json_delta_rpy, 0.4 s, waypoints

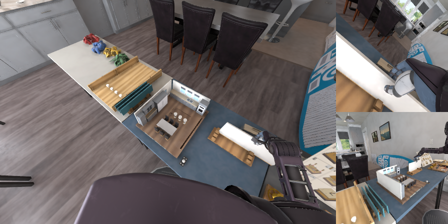R 384 -423 146, 4 -2 -100, 88 -47 5, 17, tips 12 25 104, 19 54 106, 5 55 106, -8 34 55, -18 33 50. Base. Head 10 58. Camera 117 9 734, 52 9 -85, 17 -98 0

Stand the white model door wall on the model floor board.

{"arm": {"position": {"x": 0.0, "y": 0.0, "z": -4.0}, "rotation": {"roll": -0.1, "pitch": -0.1, "yaw": -0.5}, "grip": 0.19, "thumb": {"thumb_x": 0.0, "thumb_y": 2.4, "thumb_z": 0.0}, "index": {"index_x": 0.0, "index_y": -3.0, "index_z": 0.0}, "middle": {"middle_x": 0.0, "middle_y": -3.0, "middle_z": 0.0}, "ring": {"ring_x": -0.1, "ring_y": 0.2, "ring_z": -0.5}, "little": {"little_x": 0.2, "little_y": 0.0, "little_z": 0.1}}, "base": {"forward": -0.1, "left": 0.0, "turn_left": 0.0}, "head": {"pan": -0.1, "tilt": 0.0}}
